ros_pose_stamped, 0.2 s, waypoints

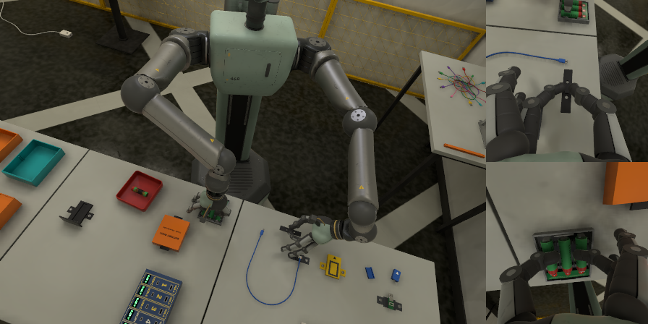R 562 -132 22, 1 -7 -100, -33 -94 6, 18, tips 0 -20 129, 23 79 145, 0 16 131, -23 78 145. L 651 148 75, -25 -68 -69, -94 33 1, 3, tips 0 12 145, 23 -78 145, 0 -9 147, -23 -78 145. Base. Camera 975 -137 969, -56 11 -82, 5 99 11
right_pose: {position: {x: 0.5617, y: -0.1317, z: 0.0222}, orientation: {x: 0.985, y: -0.169, z: 0.008, w: 0.032}}
right_gripper: {position: 0.0183}
right_thumb: {thumb_x: 0.0000, thumb_y: -0.0196, thumb_z: 0.1293}
right_index: {index_x: 0.0230, index_y: 0.0787, index_z: 0.1447}
right_middle: {middle_x: 0.0000, middle_y: 0.0164, middle_z: 0.1314}
right_ring: {ring_x: -0.0230, ring_y: 0.0784, ring_z: 0.1448}
left_pose: {position: {x: 0.6511, y: 0.1479, z: 0.0746}, orientation: {x: 0.533, y: -0.751, z: 0.222, w: 0.322}}
left_gripper: {position: 0.0031}
left_thumb: {thumb_x: 0.0000, thumb_y: 0.0115, thumb_z: 0.1452}
left_index: {index_x: 0.0230, index_y: -0.0777, index_z: 0.1447}
left_middle: {middle_x: 0.0000, middle_y: -0.0093, middle_z: 0.1469}
left_ring: {ring_x: -0.0230, ring_y: -0.0779, ring_z: 0.1449}
base: {forward: 0.0000, left: 0.0000, turn_left: 0.000}

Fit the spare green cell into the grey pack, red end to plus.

right_pose: {position: {x: 0.5632, y: -0.1317, z: 0.0398}, orientation: {x: 0.985, y: -0.169, z: 0.009, w: 0.032}}
right_gripper: {position: 0.0390}
right_thumb: {thumb_x: 0.0000, thumb_y: -0.0313, thumb_z: 0.1293}
right_index: {index_x: 0.0230, index_y: 0.0957, index_z: 0.1349}
right_middle: {middle_x: 0.0000, middle_y: 0.0280, middle_z: 0.1308}
right_ring: {ring_x: -0.0230, ring_y: 0.0966, ring_z: 0.1345}
left_pose: {position: {x: 0.6509, y: 0.1470, z: 0.0745}, orientation: {x: 0.532, y: -0.751, z: 0.221, w: 0.321}}
left_gripper: {position: 0.0000}
left_thumb: {thumb_x: 0.0000, thumb_y: 0.0034, thumb_z: 0.1421}
left_index: {index_x: 0.0230, index_y: -0.0778, index_z: 0.1446}
left_middle: {middle_x: 0.0000, middle_y: 0.0028, middle_z: 0.1418}
left_ring: {ring_x: -0.0230, ring_y: -0.0778, ring_z: 0.1450}
base: {forward: 0.0001, left: 0.0000, turn_left: 0.000}
